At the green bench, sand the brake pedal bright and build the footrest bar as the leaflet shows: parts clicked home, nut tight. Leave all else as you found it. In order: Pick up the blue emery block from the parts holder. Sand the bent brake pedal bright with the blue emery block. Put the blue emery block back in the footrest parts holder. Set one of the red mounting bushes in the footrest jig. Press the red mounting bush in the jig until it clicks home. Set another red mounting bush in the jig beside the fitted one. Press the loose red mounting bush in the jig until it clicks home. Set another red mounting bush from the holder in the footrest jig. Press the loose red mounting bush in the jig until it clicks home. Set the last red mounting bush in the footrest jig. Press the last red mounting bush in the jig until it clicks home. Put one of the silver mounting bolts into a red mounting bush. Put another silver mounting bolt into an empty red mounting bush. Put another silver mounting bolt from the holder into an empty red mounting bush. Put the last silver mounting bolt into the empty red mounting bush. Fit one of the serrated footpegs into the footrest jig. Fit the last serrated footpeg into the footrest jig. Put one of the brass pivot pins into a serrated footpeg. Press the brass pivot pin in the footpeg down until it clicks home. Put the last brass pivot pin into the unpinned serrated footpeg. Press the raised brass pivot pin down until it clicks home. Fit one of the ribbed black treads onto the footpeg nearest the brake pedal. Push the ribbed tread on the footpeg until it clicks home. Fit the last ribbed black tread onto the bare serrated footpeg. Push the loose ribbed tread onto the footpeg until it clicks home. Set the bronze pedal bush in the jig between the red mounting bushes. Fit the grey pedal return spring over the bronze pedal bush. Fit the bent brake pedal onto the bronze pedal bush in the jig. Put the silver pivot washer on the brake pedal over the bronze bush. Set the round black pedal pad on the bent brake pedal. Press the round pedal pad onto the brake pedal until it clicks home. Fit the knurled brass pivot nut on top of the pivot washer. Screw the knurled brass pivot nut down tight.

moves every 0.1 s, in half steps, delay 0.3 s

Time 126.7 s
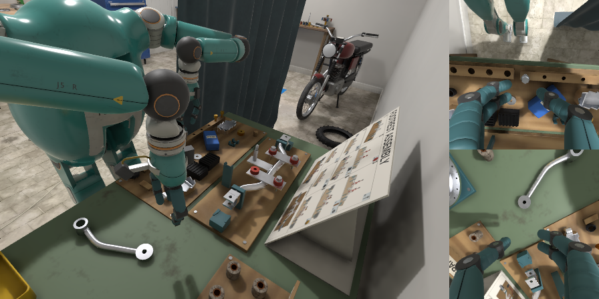C535 R479595334500600500449500586043t500469646i512529646m488529647e408522318 L474604434498600497555504583038t500528645i512473646m488473646e515554498

L500518500t500496500i500504500m500504500
L500508500t500496500i500504500m500504500
L500502500t500496501i500504501m500504501
Lt500496501i500504501m500504501
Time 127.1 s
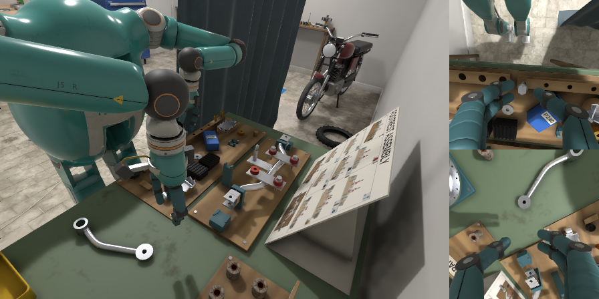C535 R479595334500600500449500586043t500469646i512529646m488529647e408522318 L474611435496600494555507583029t500523645i512477646m488477646e514559503

Lt500496500i500505500m500504500
Lt500494500i500506500m500506500
Lt500495500i500506500m500506500
Lt500495500i500505500m500505500
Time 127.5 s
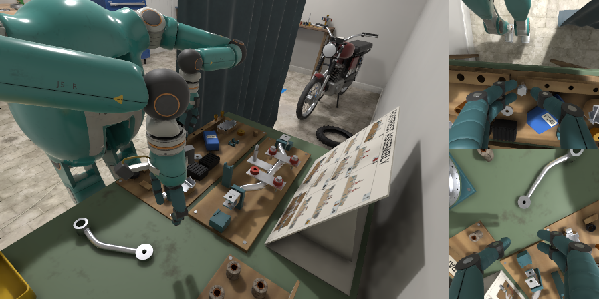C535 R479595334500600500449500586043t500469646i512529646m488529647e408522318 L474612435496600494555507583019t500518646i512482647m488482647e513560503

Lt500495500i500506500m500506500
Lt500500499i500501500m500506500
Lt500498499i500503499m500501499
Lt500494497i500505497m500502498
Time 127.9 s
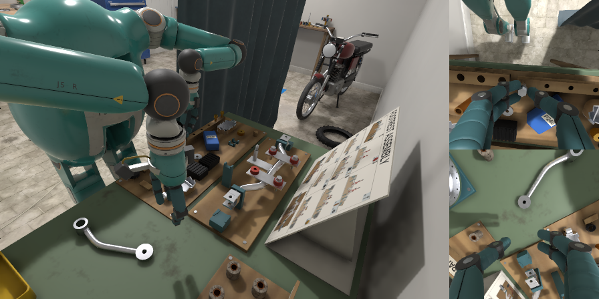C535 R479595334500600500449500586043t500469646i512529646m488529647e408522318 L474612435496600494555507583009t500513646i512487647m488488647e513560503

Lt500492497i500506497m500502498
Li500505498m500503499
Lm500503499
Lt500496499
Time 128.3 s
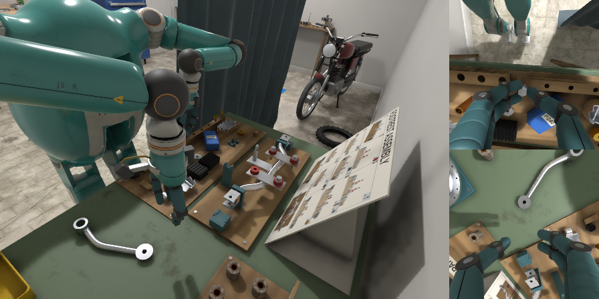C535 R479595334500600500449500586043t500469646i512529646m488529647e408522318 L474612435496600494555507583006t500512645i512489647m488490646e513560503

hold
hold
L500492500
L500478500
L500464500
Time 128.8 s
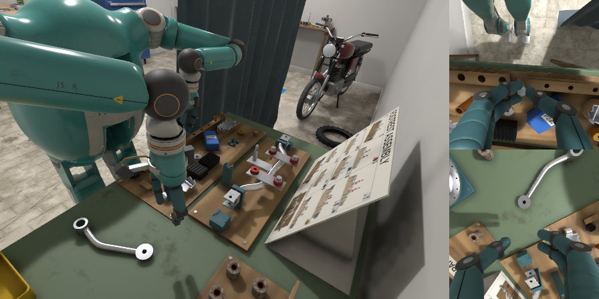C535 R479595334500600500449500586043t500469646i512529646m488529647e408522318 L474611435496600494555507583003t500510645i512490646m488490646e513559503

L503456497499500502500t500495498i500504499m500505498
L520460480t500494497i500505498
L537468462t500493497m500506498
L554474446i500505498
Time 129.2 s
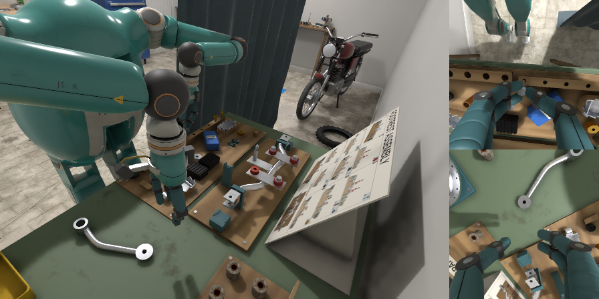C535 R480595334500600500449500586043t500469646i512529646m488529647e408522318 L474606435496600494555507583003t500510645i512490646m488490646e514557503

L565476437
L568478431
L568478431t500494498m500504498
L568478433t500495498i500504499
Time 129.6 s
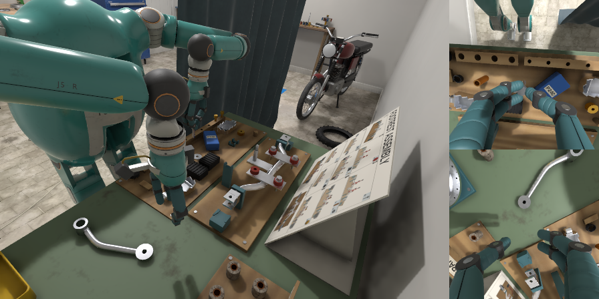C535 R479595334500600500449500586043t500469646i512529646m488529647e408522318 L483599426495600494555507583002t500510645i512491646m488491646e516553498

L570478432t500494498
L570478432499500498500t500493497i500505498m500505498
L570476432
L568476433i500506498m500506498
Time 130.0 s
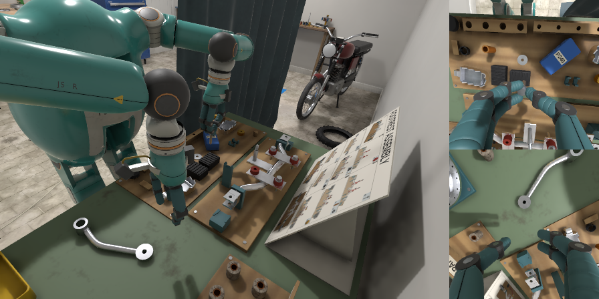C535 R479595334500600500449500586043t500469646i512529646m488529647e408522318 L498594411495600495555507583002t500510645i512491646m488491646e517550488

L568478431
L568480433
L564480439
L553482448
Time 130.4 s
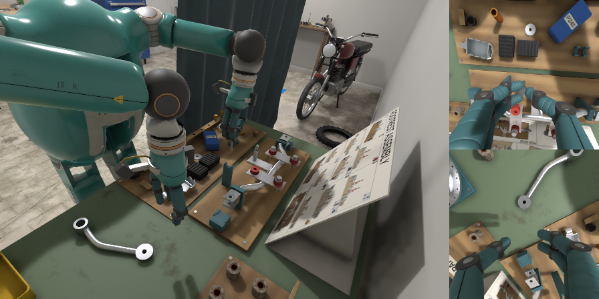C535 R480595334500600500449500586043t500469646i512529646m488529647e408522318 L513589396495600495555507583002t500510645i512491646m488491646e516547474

L542486460
L525492478
hold
hold
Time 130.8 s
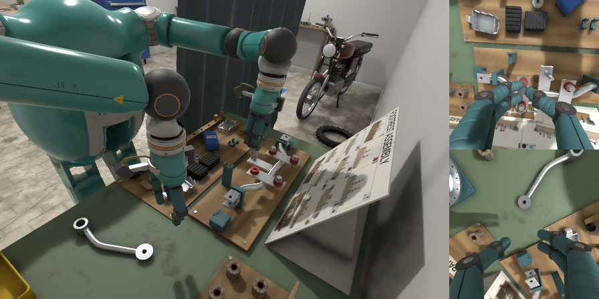C535 R480595334500600500449500586043t500469646i512529646m488529647e408522318 L526585382495600495555507583002t500510645i512491646m488491646e512542456

hold
hold
hold
hold
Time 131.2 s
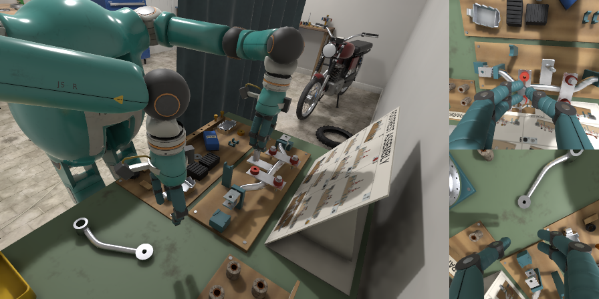C535 R480595334500600500449500586043t500469646i512529646m488529647e408522318 L527584381496600494555507583002t500510645i512491646m488491646e511541455

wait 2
L500512500
L499526498501500502500
L499530498
L501524498499500502500
L500520500e501504502
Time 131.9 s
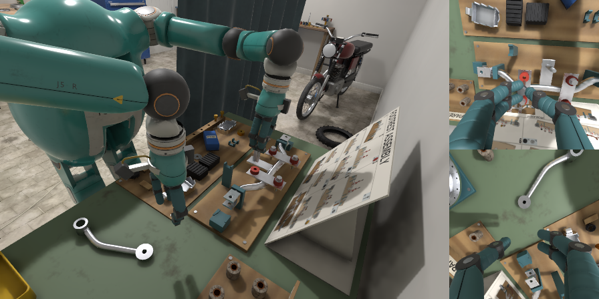C535 R479595334500600500449500586043t500469646i512529646m488529647e408522318 L527586381496600495555507583002t500510645i512491646m488491646e511542456

L500516500
L500508500
hold
hold
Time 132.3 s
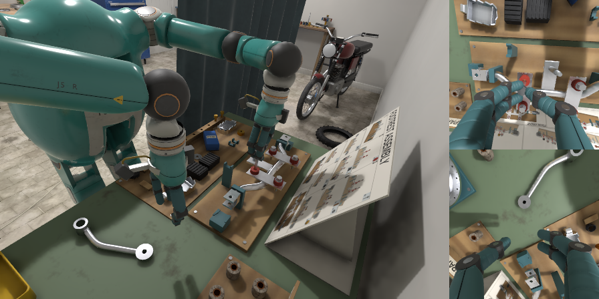C535 R480595334500600500449500586043t500469646i512529646m488529647e408522318 L527591381494600495555508583002t500510645i512491646m488491646e511544455

hold
L500510500
L500520500
L500528500
L500528500
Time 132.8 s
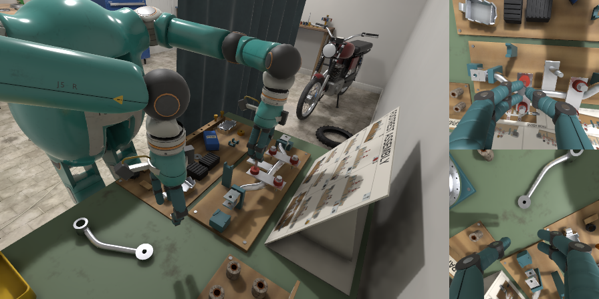C535 R479595334500600500449500586043t500469646i512529646m488529647e408522318 L527592381494600495555508583002t500510645i512491646m488491646e511545456

L500526500
L500520500
hold
hold
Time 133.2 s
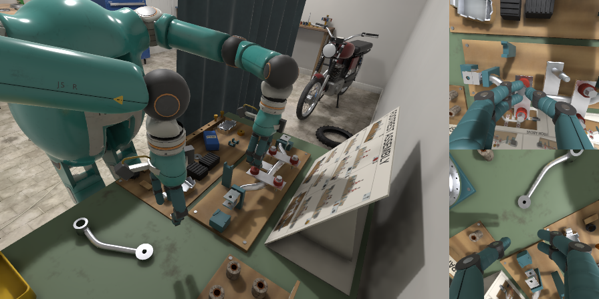C535 R480595334500600500449500586043t500469646i512529646m488529647e408522318 L527598381494600495555508583002t500510645i512491646m488491646e511548456

L500500500
hold
Lt500495497i500504498m500504498
Lt500498499i500501499m500501499
L500498500t500501500i500499500m500499500
L500496500t500502500i500498500m500498500
L499492502500498500500t500503500i500497500m500497500
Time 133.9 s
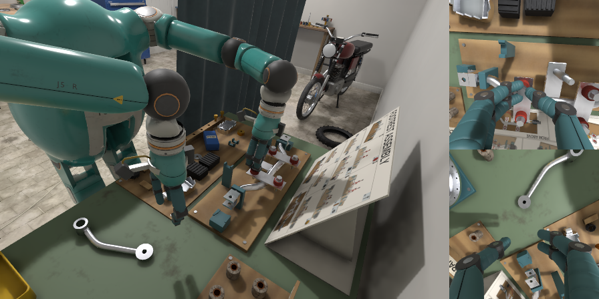C535 R480595334500600500449500586043t500469646i512529646m488529647e408522318 L527600381494600495555508583002t500510645i512491646m488491646e511549456

L497468512500494500500t500504500i500496500m500496500
L493444527500486500500t500512500i500487500m500487500
L487442555502470501500t500513500i500486500m500486500
L480454582502456499500
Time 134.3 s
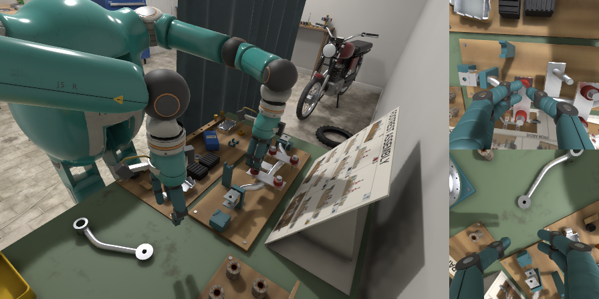C535 R479595334500600500449500586043t500469646i512529646m488529647e408522318 L527599381494600495555508583006t500512645i512489646m488489646e511549456

L476474597502448499500t500505500i500495500e522492601
L474490603502446501500
L476500605504444501500
L476500605504444501500
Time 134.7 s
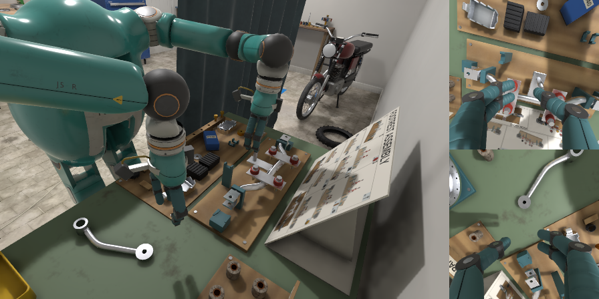C535 R479595334500600501449500586043t500469646i512529646m488529647e408522318 L525588392496600494536507593032t500525645i512476646m488476646e515545468

L474500605504444501500
L474500605504442501500
L474502603503442503500
L476502603501444502500
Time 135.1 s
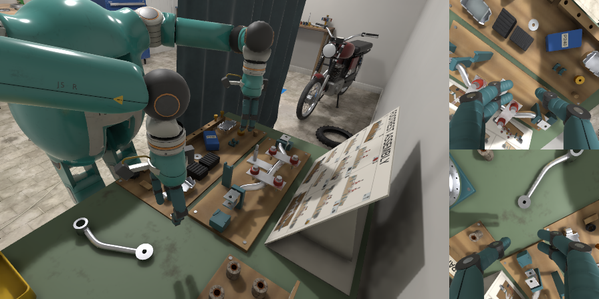C535 R480595334500600500449500586043t500469646i512529646m488529647e408522318 L519587418500600495490505599035t500527645i512474646m488474646e517544497

L476500603502444501500
L476502603504444501500
L477518600503446503500
L479538592503452503500
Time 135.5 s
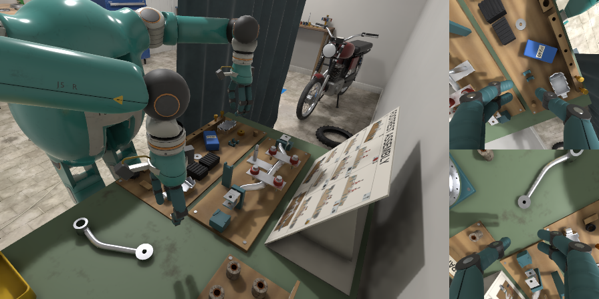C535 R480595334500600501449500586043t500469646i512529646m488529647e408522318 L514587438501600497453504588035t500527645i512474646m488474646e512541514

L482562574501460502500
L487578555502470501500
L493574535502482501500
L496560522500490500500
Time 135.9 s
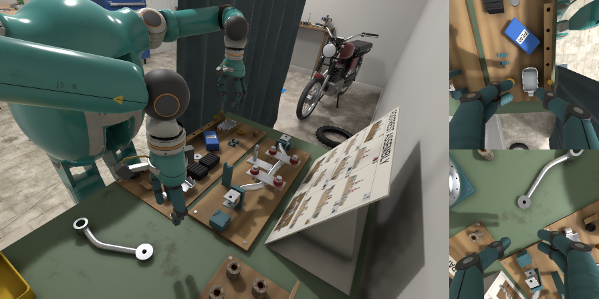C535 R479595334500600501449500586043t500469646i512529646m488529647e408522318 L509591460501600499422501563035t500527645i512474646m488474646e500532535

L499534510
L499510502500498500500
hold
hold
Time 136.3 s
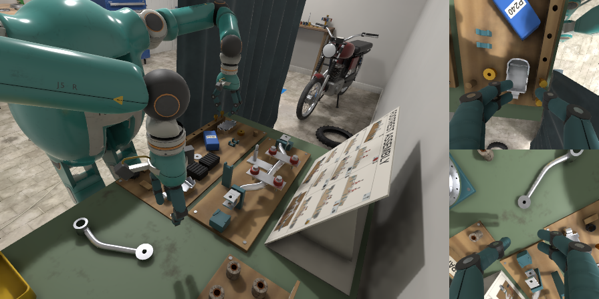C535 R480595334500600500449500586043t500469646i512529646m488529647e408522318 L507607469500600500413500549035t500527645i512474646m488474646e495531541

hold
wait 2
L504506499500502500500t500493500i500508500m500507500
L509512496500506500500t500489500i500511500m500511500
L510516494500506500500t500489500i500511500m500511500
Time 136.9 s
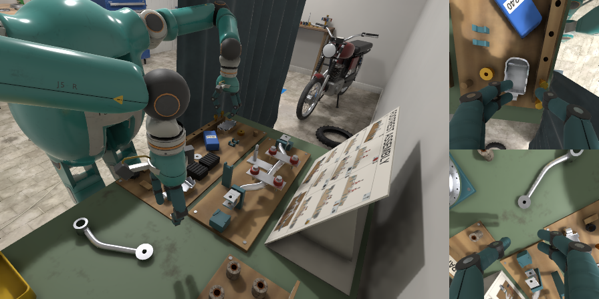C535 R479595334500600500449500586043t500469646i512529646m488529647e408522318 L507608469500600500412500548035t500527645i512474646m488474646e495532541

L512518495500506500500t500496500i500503500m500504500
L512520495502508501500t500497499i500503499m500502499
L512518493502508501500t500498500i500503500m500502500e511512490
L512516493500506500500t500496501i500504501m500504501
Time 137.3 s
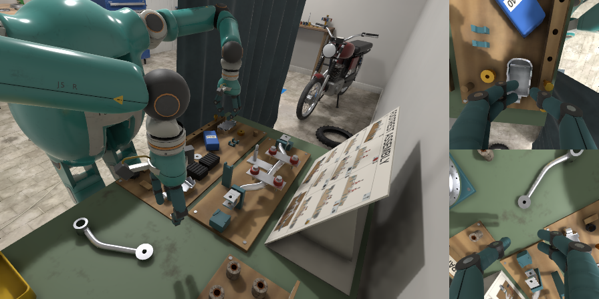C535 R480595334500600500449500586043t500469646i512529646m488529647e408522318 L509611468500600500415500552014t500516645i512485646m488484646e496535540

L510514494500506500500i500503501m500503501
L504514499t500499500i500501500m500501500
L502510501t500496498i500505498m500504498
L500512500t500499500i500501500m500502500
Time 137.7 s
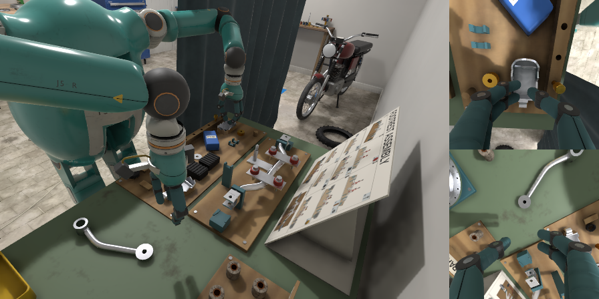C535 R480595334501600500449500586043t500469646i512529646m488529647e408522318 L511614467500600500417500556009t500513645i512487647m488486647e498537539

L498514499t500501500
L500512500
L502510501
L506508500
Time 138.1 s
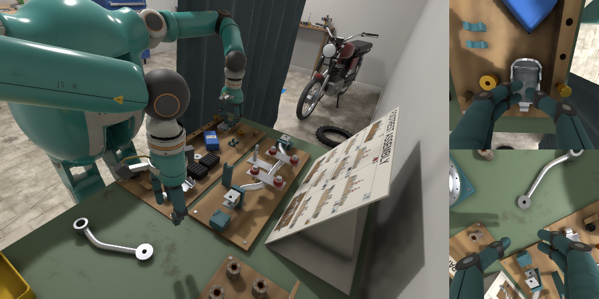C535 R479595334500600500449500586043t500469646i512529646m488529647e408522318 L512617467500600501418499557004t500511645i512490646m488489646e499539538

L513506499i500497501m500497501
L518506501500500500500i500496501
L520506501m500495502
L520504503t500500501i500495502
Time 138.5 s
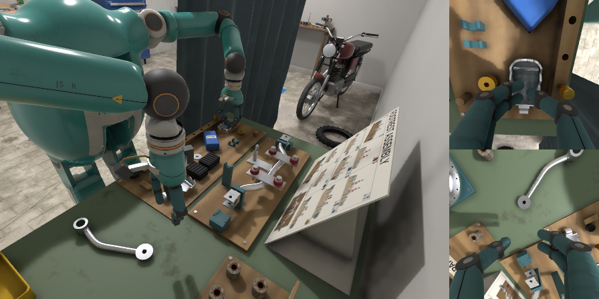C535 R479595334501600500449500586043t500469646i512529646m488529647e408522318 L512618467500600500418500557003t500512645i512492646m488492646e499540538

L520504503i500494502m500494502
L514500502i500494502m500494502
L504492501i500494502m500494502
L493478504t500502501
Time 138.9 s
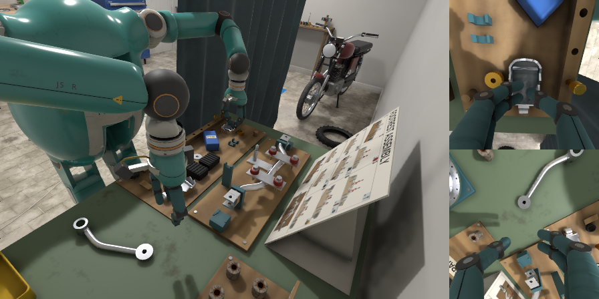C535 R479595334500600500449500586043t500469646i512529646m488529647e408522318 L516618467500600500418500557003t500511645i512491646m488491646e499540537

L483464508i500498501m500498501
L477458510t500501500i500502499m500502499
L474464512i500503499m500503499
L483476508
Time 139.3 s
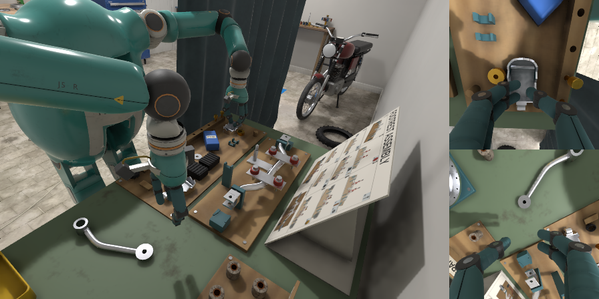C535 R480595334500600500449500586043t500469646i512529646m488529647e408522318 L516615468500600500418500557009t500512646i512486648m488486648e499539538

L493486504
hold
hold
hold
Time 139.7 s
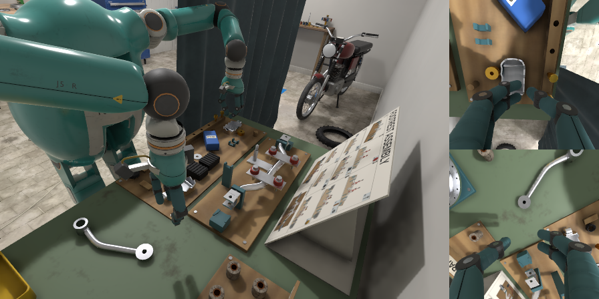C535 R479595334500600500449500586043t500469646i512529646m488529647e408522318 L511608470500600500418500557007t500512646i512488647m488488647e496532541

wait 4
L500510500t500505500i500495500m500495500
L501520498500498500500
L501532496
L503540497
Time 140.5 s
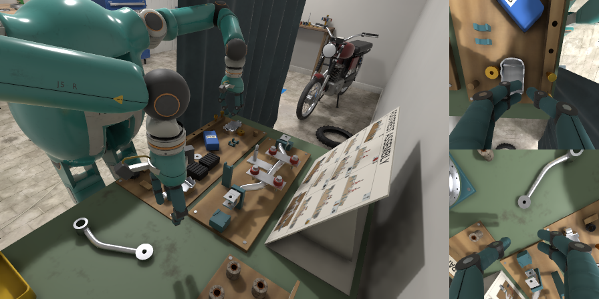C535 R479595334500600500449500586043t500469646i512529646m488529647e408522318 L511608470500600500418500557007t500513646i512488647m488489647e495532541

L502540499
L500532500
L499522502
L500514500
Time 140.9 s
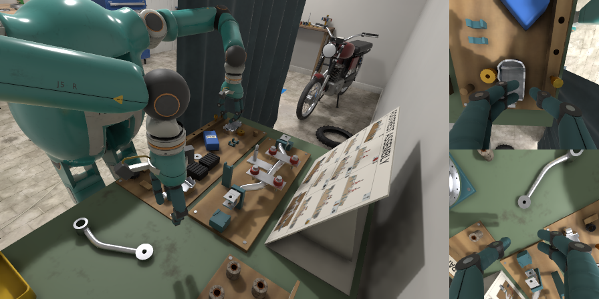C535 R479595334500600500449500586043t500469646i512529646m488529647e408522318 L512614469500600500417500556016t500517646i512484647m488484647e497536540

hold
L500502500
hold
hold
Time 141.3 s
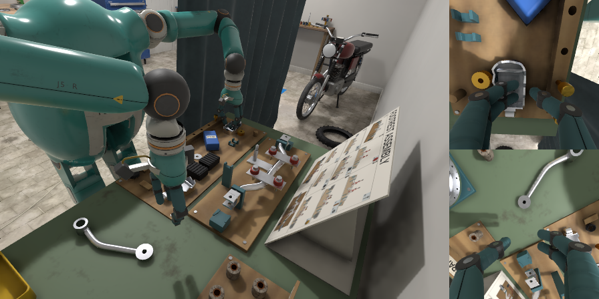C535 R479595334500600500449500586043t500469646i512529646m488529647e408522318 L512620469500600500417500556017t500517646i512484647m488484647e498539539

Lt500494500i500505500m500505500
hold
Lt500494500i500505500m500506500
Lt500494500i500505500m500506500
Lt500494500i500505500m500506500
Lt500497500i500505500m500506500
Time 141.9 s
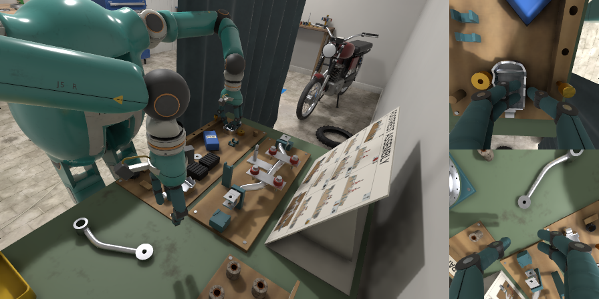C535 R479595334500600500449500586043t500469646i512529646m488529647e408522318 L512620469500600500417500556008t500512646i512488647m488488647e498539539

Lt500498499i500503500m500501500
Lt500484492i500510495m500511495
Lt500471482i500520489m500522488
Lt500463472i500528482m500529481
Lt500465473i500527483m500529482
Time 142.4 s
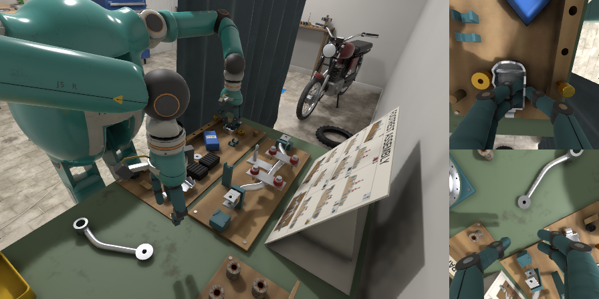C535 R479595334500600500449500586043t500469646i512529646m488529647e408522318 L512620469500600500417500556000t500509646i512492647m488492647e498539539

Lt500465474
Li500527484
hold
hold
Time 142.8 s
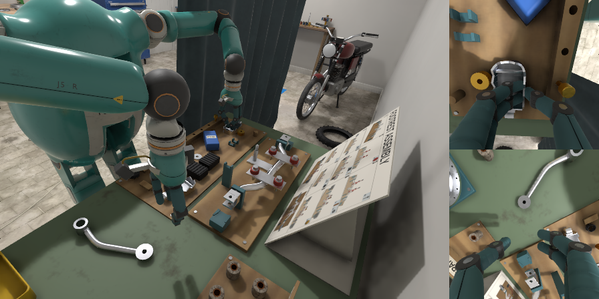C535 R479595334500600500449500586043t500469646i512529646m488529647e408522318 L512620469500600500417500556000t500507645i512493646m488494646e498539539

R499492510500518500500t500504499i500498500m500497500 L504492499499502496500
R499486520500540500500t500517495i500489498m500488497 L509482496498508491500
R496494530500558500500t500505499i500497500m500497499 L514476495498520485500
R495510536500570500500t500516495i500487497m500487497 L516476494499530479500
R495516540499574502500t500493502i500503501m500504501e512492508 L519476493501538473500
R495514540499574502500e514488510 L522474494500542469500
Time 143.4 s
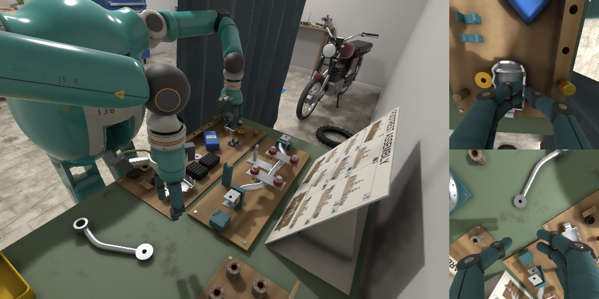C535 R479593336501600500462500593034t500475644i512526646m488526646e408521319 L513618469503600499419503558000t500506645i512493646m488493646e497538540

R495514540500576500500m500507502e512492509 L525476492503544468500
R496512538500576500500e512492509 L527474493505546466500
R494516538500576500500e514494510 L532478490507548467500
R494516538500576500500e516496510 L536482489509548467500
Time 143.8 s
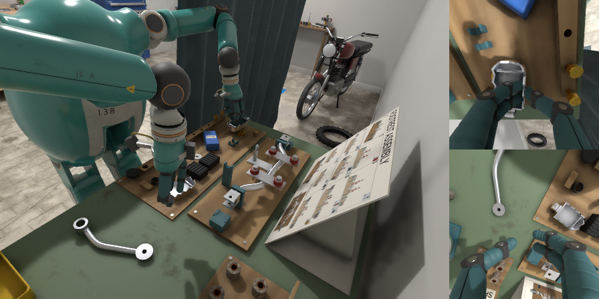C535 R478596344500600500515500599029t500477644i512523646m488523646e410519320 L517613467522597495439517578000t500506645i512493646m488493646e496534541

R496512538500574500500e515492514 L539480488509546465500
R495516540502576501500e519494515 L540484490514546462500
R497514541500576500500 L544484489517546461500
R495518540499576502500 L547490486519546462500
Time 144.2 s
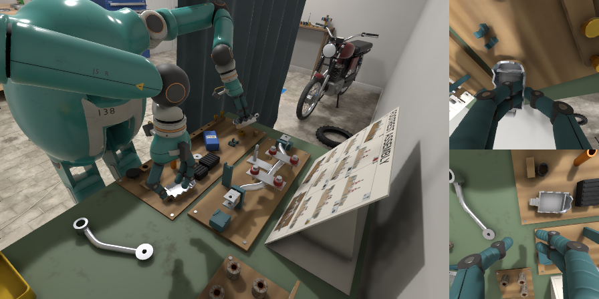C535 R477599353501600499566500575036t500473645i512526646m488526647e413517322 L525608465543589488476524594000t500506645i512493646m488493646e494531543

R496512538500576500500 L549488486521546460500
R496514538500576500500 L549490486523544461500t500466475i500528483
R495514540500576500500e521490520 L550492484525542459500
R495514540500574500500e521488522 L550496484528540458500
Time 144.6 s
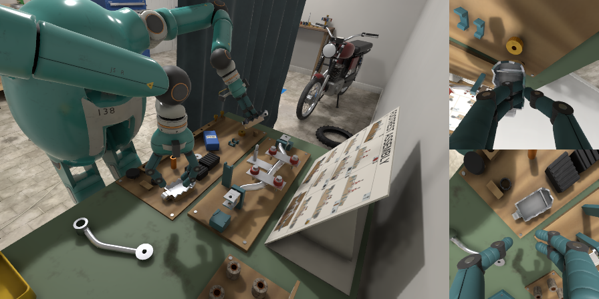C535 R477602362500600500596500527036t500473645i512526646m488526647e417516326 L535605462562576479517514598000t500506645i512493646m488493646e493532544

R496514538500574500500e519492522 L549496486530538458500
R496514536501572498500e519492522 L547496486532536457500
R496514530500560500500 L543500487532532457500
R498510524500548500500 L541502486534530457500
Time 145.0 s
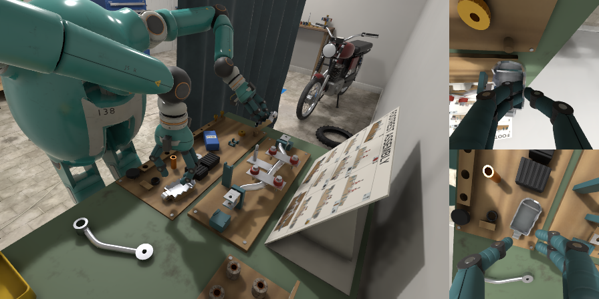C535 R476605372500600500593500464036t500473645i512526646m488526647e423514331 L548602458576557468550481584000t500506645i512493646m488493646e494537543

R500502515500528500500 L540498488534530457500
L536502489536528458500
L532502490538526458500
L529500491538524458500e509514488
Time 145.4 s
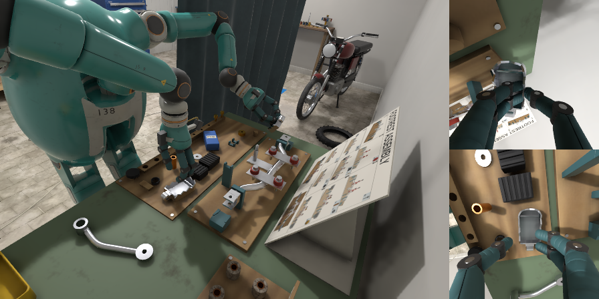C535 R475608378500600500573500431036t500473645i512526646m488526647e426513334 L557602455582542462556449565000t500506645i512493646m488493646e496541542

L525502492535522462500
L521502493535520464500
L516502496534516466500
L513502497532516467500
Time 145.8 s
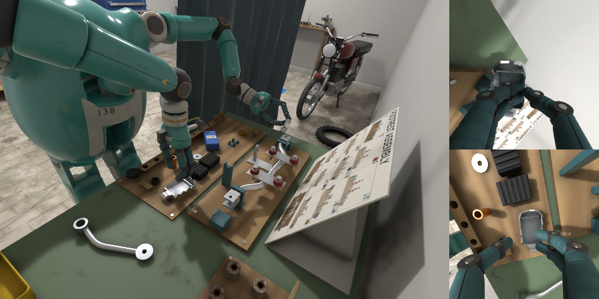C535 R475608378500600500570500429036t500473645i512526646m488526647e426513335 L564602452585527455545418535000t500506645i512493646m488493646e497546540

L509502496529514470500
L507500498526512474500
L504498499517508484500
L502500501506504493500
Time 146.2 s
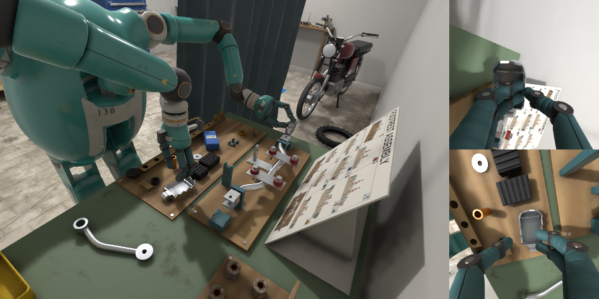C535 R475608378500600500570500429036t500473645i512526646m488526647e426514335 L568603451584517448523403507000t500506645i512493646m488493646e498549539

hold
L500500500500500500500
hold
Lt500467476i500529482m500530481
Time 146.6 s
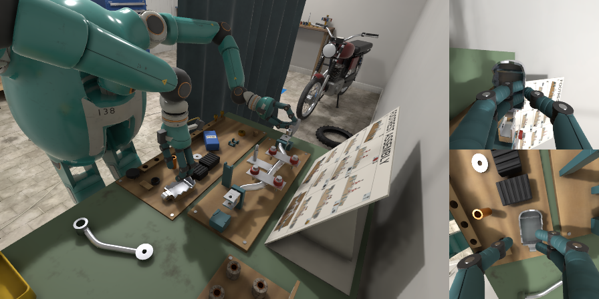C535 R475608378500600500570500429036t500473645i512526646m488526647e426514335 L569603450582512445510401493000t500506645i512493646m488493646e498550538

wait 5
L498504491501500498500
L496506482499502498500
L497506481499502498500
L498504485
